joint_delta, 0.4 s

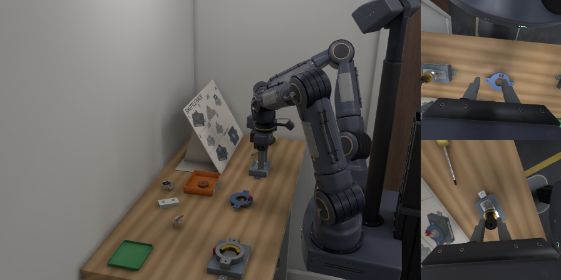R joints 27 17 34 109 -33 64 -49, 404 -247 961, -1 0 -100, -95 31 1, 26. L joints -47 29 -2 101 -14 65 57, 344 -36 999, 0 0 -100, -8 100 0, 48. Torso joints 482. Base. Camera -4 1431 1737, 32 -86 -40, -94 -34 0

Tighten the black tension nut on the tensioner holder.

R431490416500525481980491 L500500500499500500500500 B500500500
